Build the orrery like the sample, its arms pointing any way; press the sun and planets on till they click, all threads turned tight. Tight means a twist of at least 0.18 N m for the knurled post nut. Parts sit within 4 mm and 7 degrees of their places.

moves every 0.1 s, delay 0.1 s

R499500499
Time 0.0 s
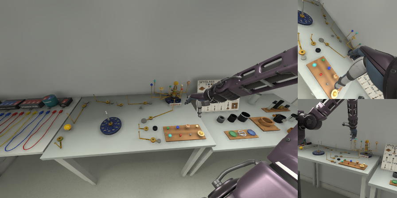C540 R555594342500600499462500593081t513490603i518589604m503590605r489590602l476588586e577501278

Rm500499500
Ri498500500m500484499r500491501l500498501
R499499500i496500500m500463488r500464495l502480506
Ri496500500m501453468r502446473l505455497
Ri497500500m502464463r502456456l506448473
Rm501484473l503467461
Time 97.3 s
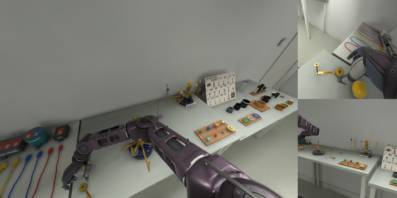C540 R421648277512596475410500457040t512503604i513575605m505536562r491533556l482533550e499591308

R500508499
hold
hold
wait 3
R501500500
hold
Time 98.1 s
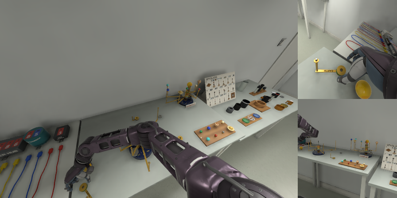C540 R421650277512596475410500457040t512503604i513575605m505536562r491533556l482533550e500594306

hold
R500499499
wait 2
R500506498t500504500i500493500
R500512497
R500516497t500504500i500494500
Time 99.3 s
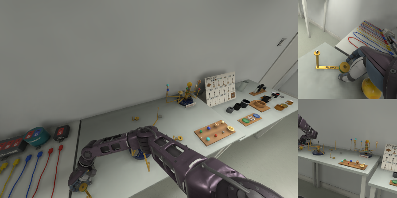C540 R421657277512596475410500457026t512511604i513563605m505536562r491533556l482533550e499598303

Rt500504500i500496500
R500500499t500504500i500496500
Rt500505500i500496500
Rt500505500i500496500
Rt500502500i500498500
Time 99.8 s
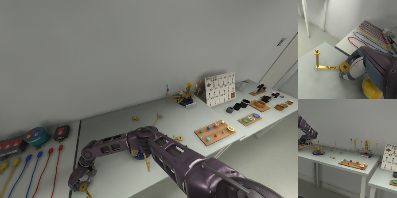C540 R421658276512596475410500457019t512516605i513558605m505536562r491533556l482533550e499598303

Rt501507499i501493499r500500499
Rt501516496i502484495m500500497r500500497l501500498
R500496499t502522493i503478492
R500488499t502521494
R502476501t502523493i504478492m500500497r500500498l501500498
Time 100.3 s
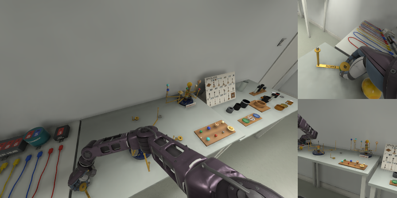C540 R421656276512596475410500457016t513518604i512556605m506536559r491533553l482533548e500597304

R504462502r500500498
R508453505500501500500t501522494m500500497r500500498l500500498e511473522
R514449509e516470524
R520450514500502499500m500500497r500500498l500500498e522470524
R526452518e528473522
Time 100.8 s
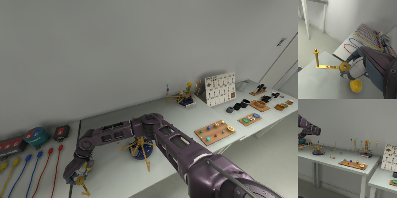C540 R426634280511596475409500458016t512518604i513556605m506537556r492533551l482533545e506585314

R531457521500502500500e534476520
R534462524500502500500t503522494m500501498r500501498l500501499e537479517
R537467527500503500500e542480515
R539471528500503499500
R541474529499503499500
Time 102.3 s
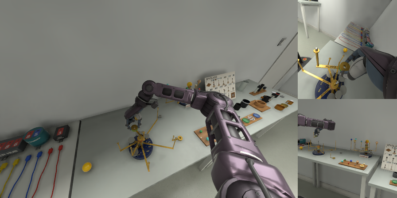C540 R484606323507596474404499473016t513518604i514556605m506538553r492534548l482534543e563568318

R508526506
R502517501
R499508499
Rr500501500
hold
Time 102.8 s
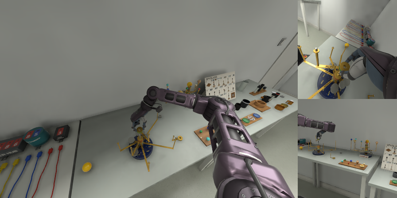C540 R486613325508596474404500473016t513518604i514556605m506538553r492536547l482535543e564572317

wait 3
R499499498
hold
hold
R499499499
hold
hold
R499503499
R498506499
R498508499
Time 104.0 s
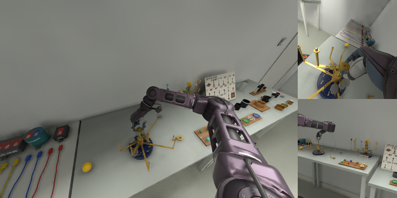C540 R486614325508596474404500473016t513518604i514556605m506538553r492536547l482535543e564572317

R499506499
R500506499
R500505499
hold
R499501499
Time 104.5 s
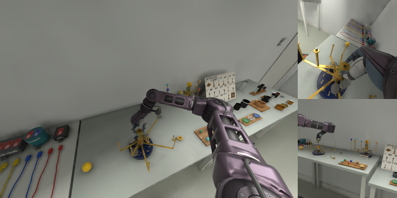C540 R486617325508596474404500473016t513518604i514556605m506538553r492536547l482535543e564573317

hold
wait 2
R499506499
R499514499
R499524499e500508498
R500529499e498510498
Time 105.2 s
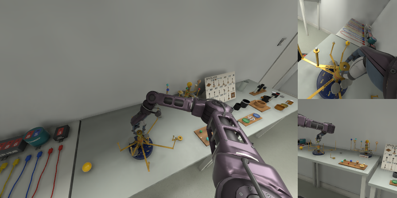C540 R486622325508596474404500473016t513518604i514556605m506538553r492536547l482535543e563575317

R500527499e498510498
R499520499
R499511499500501500500
hold
hold
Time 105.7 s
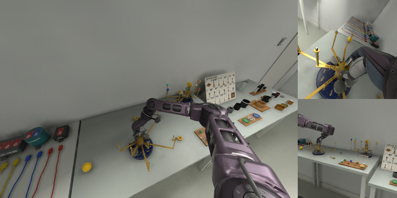C540 R486631325507596473404500474016t513518604i514556605m506538553r492536547l482535543e562579316

hold
Rt501512498i501489497
Rt500501500i500499500
Rt500498500i500502500
Rt500496500i500504500
Rt500491500i500511500m500499502r500500501l500500501
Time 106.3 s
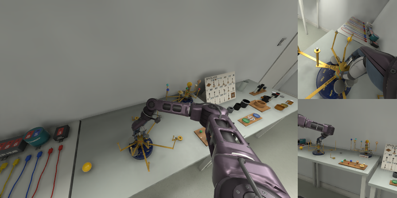C540 R486631325507596473404500474020t513515605i513558605m506538553r492536547l482535543e562579316

Rt500485499i500518500m500499506r500499504l501498502
Rt500490500i500514500m500499507r500499503l500499503
Rm500499506r500499505l501498504
Rm500500504r500499504l500499505
Rt500501500r500499504
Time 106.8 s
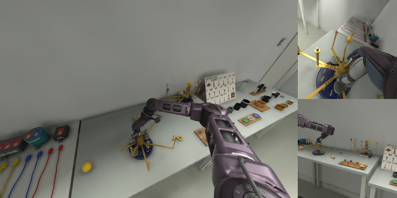C540 R486631325507596473404500474040t513503605i513575605m506536561r492534553l482533547e562579316

Rm500501502
R499498499
R500494499i499500500
R500488499
R501478499500503500500
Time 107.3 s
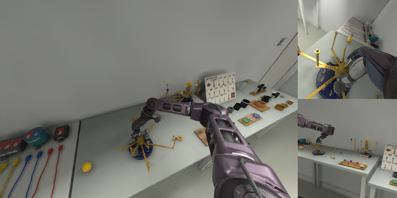C540 R486629325507596473404500474040t513504604i512575605m506537562r492534555l482533550e563578316

R503465500499508500500
R511460501499513500500
R521464503498516500500
R532475505498518500500
R542487508497519500500
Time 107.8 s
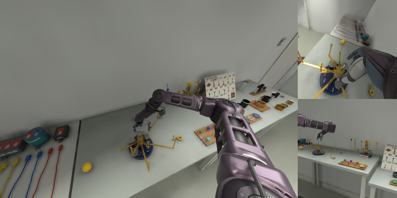C540 R493613327501596471400500495040t513504604i512575605m506537562r492534555l482533550e574571312

R548500509497519500500
R551509510498518500500e538491470
R551515510498516500500e534490470
R551518510499514500500
R551521510499514500500
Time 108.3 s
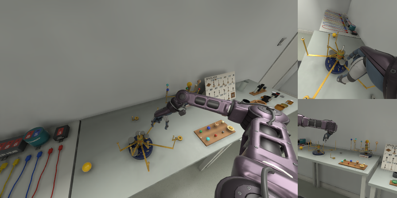C540 R518617332491594468403499524040t513504604i512575605m506537562r492534555l482533550e592566298

R550522510498514500500
R550524510498515500500
R548525510499515500500
R546529509499515500500
R543533508499516500500
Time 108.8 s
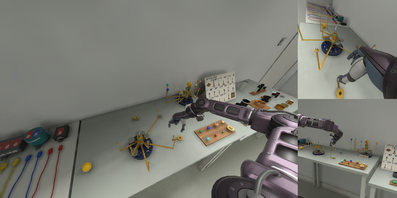C540 R542629338483593469412500548040t513504604i512575605m506537562r492534555l482533550e599564288

R532539506499515500500
R517543503499513500500
R505540501499510500500
R499529500
R498517499
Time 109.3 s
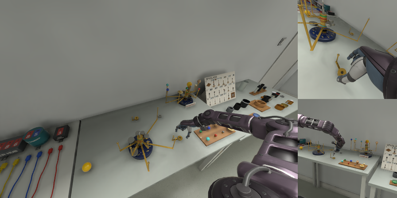C540 R551648339476593471423500564040t513504604i512575605m506537562r492534555l482533550e598569288

R499508499
hold
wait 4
R498499500
hold
hold
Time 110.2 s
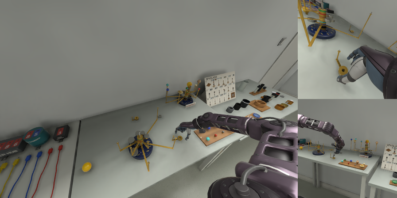C540 R550650339476593471423500564040t513504604i512575605m506537562r492534555l482533550e598570289

R499499500
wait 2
R500506500t499504500i500495500
R500512500
R500516500t500504500i501495500
R499515500t500504500i500495500
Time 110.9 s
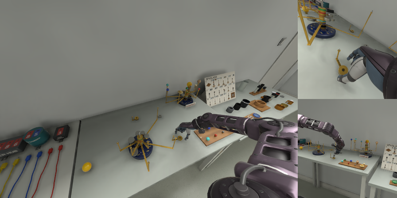C540 R551653340476593471423500564035t512507604i512571605m506537562r492534555l482533550e597573290

R499511500i500495500
R499507499t500504500i500495500
R499503499t500504500i500495500
Rt500504500i500495500
Rt500504500i500495500
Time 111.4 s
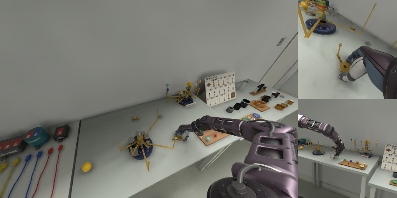C540 R551657340476593471423500564026t512512604i513563605m506537562r492534555l482533550e596575291

Rt500504500i500495500
Rt500504500i500495500
Rt500504500i500495500
Rt500505500i500495500
Ri501495499
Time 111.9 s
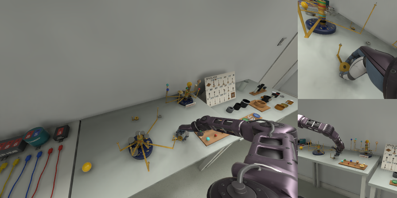C540 R551657340476593471423500564018t513516605i513558606m506537562r492534555l482533550e596575291

Rt501513497i502487496m500500498r500501499l501500499
R499496500t502521494i503480492m500500497r500500497l501500498
R499488500t502523493i503479492
R498475499t502524493i504478492m500500497r500500498l501500498
R496461498r500500498l500500498
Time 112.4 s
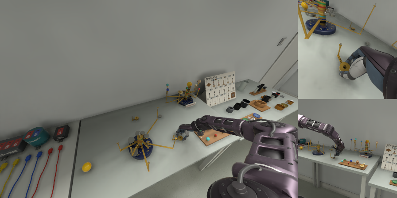C540 R550654340476593471423500564016t513518604i513556605m506537560r492534552l483533548e597572290

R490451497m500500497r500500498
R483448496500501500500r500500498l500500498
R475449494
R468453493500501501500t506523493m500500498r500500498l500501498
R461459491499501501500
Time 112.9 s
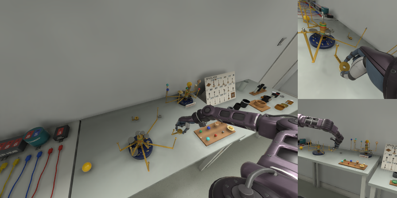C540 R543631338476593472424500564015t510519604i518556606m506537556r492534550l482533545e602562284

R455464490499502500500
R451470489500502500500t506523493i499477491m500500498r499501499l500501499
R448475489500502500500
R446479489500502501500e487505521
R445481488499503501500
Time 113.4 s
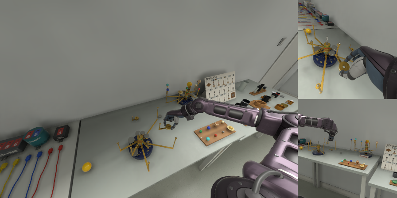C540 R521616333476593472425500566015t514518604i517556606m506537554r491534548l482534543e598563290

R445483488500503500500m500501499r500501499l500501499
R445485488500503500500
R446489489
R449497489500502501500
R461505491
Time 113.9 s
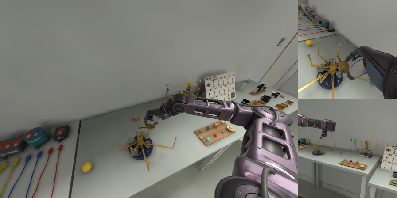C540 R494609328474593473428500569016t515518604i516556606m506538553r491535547l482535543e585568305

R478512494
R493513497500501500500
hold
R500502499
hold
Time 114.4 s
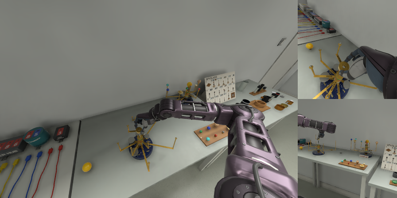C540 R487613326473593474429500570016t515518604i516556606m506538553r491535547l482535543e581572307

hold
hold
Rt504523493r500501500
R500500499
hold
hold
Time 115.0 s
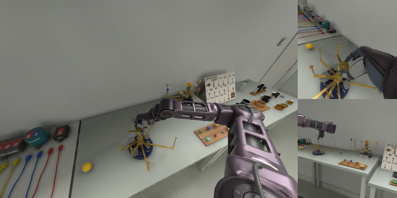C540 R487613326473593474429500570016t517518605i516556606m506538553r492536547l482535543e581572307

hold
R500500501
R500502502
R500504501e501497500
R500506500
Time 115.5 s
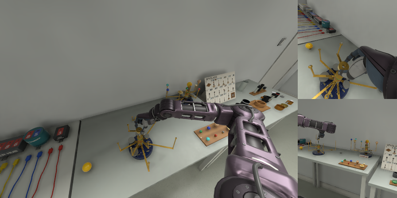C540 R487614327473593474429500570016t518518605i516556605m506538553r492536547l482535542e581572307

R500506499
R499506499t500523493i500478491
R499506499
R499506499
Ri504479492
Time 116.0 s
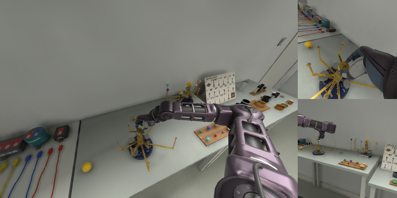C540 R487617327473593474429500570016t518518604i512555605m506538553r492536547l482535542e581572307

hold
Rt499523493
hold
hold
R499505499
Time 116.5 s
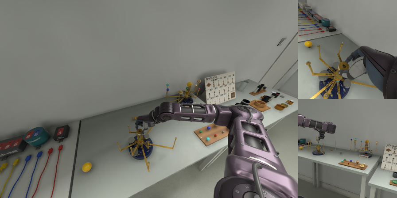C540 R487618327473593474429500570016t517518604i514556605m506538552r492536547l482535542e581572307

R499511499
R499519499t499523493
R499523500
R499521499
R500516499
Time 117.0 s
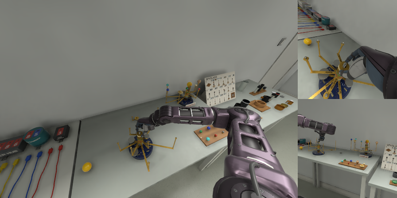C540 R487625327473593473429500570016t516518604i515556605m506538553r492536547l482535542e580576307

R500508500
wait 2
Rt499517495i501483494
Rt500506499i500494499
Rt500499500i500501500
Rt500497500i501503500
Rt500496500i501505500
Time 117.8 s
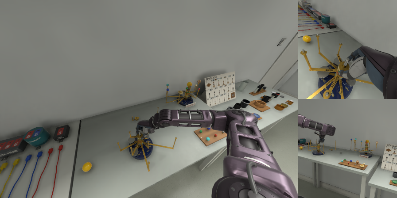C540 R487628327473593474429500570019t516516605i515557606m506538552r492536547l482535542e580577307

Rt498485500i500518500m500499504r500498502l500499503
Rt497487500i498517500m500498506r500497503
Rt498491500i498512500m500499507r500499505l501498505
Rt498498499i498503499m500500505r500500504l500499502
Rt499500500m499500504r500500503l501498503
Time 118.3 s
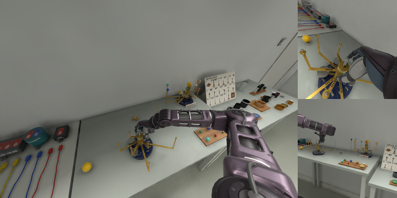C540 R487628327473593474429500570040t514503605i513575606m506536559r492534551l482534547e580577307

Rr500499502
Rr500500502l501499502
R499498499r500500502
R499492499
R499484499500501500500l500501501
R499471502500505500500
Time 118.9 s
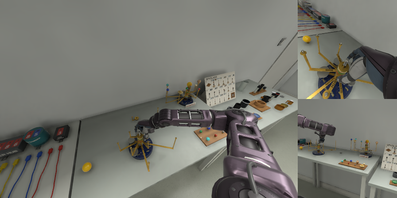C540 R487626327473593474429500570040t513503605i513575605m505536562r492534555l482532549e580576307

R498462507500510500500
R495464518500515500500
R493476530500517500500
R490491542500518500500
R489505548500517500500e477503514
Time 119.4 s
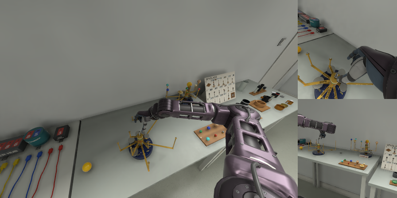C540 R485612336468593479445500584040t513503605i513575605m505536562r492534555l482533550e577573310

R489515550500516500500
R489520550500515500500
R489524549501514500500
R489525548501513500500
R489527547501513499500
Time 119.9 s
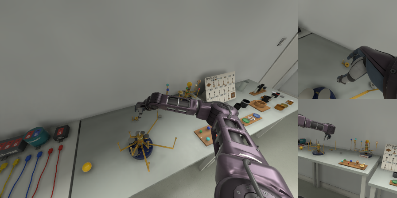C540 R480621361464592487468501595040t513503605i513575605m505536562r492534555l482533550e563578316

R490530545501514499500
R491535540501515500500
R492540535501515500500e463517503
R495544521501513500500
R497544508501511499500
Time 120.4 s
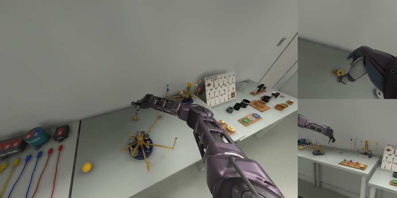C540 R475637381462593496491501600040t513503605i513575605m505536562r492534555l482533550e546586318

R500536500501507500500
R500524499501503500500
R500513499
hold
hold
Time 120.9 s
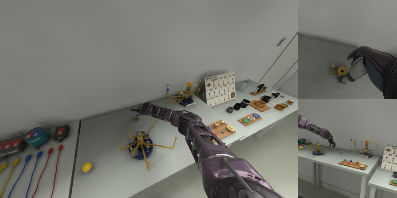C540 R475650382462593499499500600040t513503605i513575605m505536562r492534555l482533550e542592316

hold
R499505498t500504500i500494500
R499511498
R499515498i500494500
R499514499t500503500i500494500
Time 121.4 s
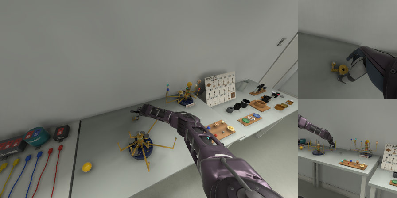C540 R475654382462593499499500600034t513506605i513569605m505536562r492534555l482533550e540593315

R500511499t500503500i500495500
R499508498t500503500i500495500
Rt500503500i500495500
Rt500504500
Rt500504500i500496500
